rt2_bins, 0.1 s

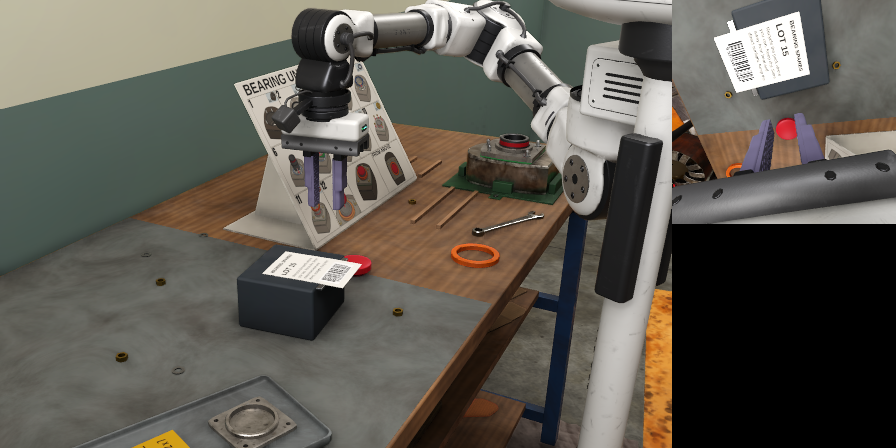R 528 242 999, 0 -1 -100, 87 49 -1, 26. Base. Camera -245 845 1360, 72 -58 -38, -63 -78 0

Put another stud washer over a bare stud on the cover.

0 124 146 124 128 129 134 194 128 128 128
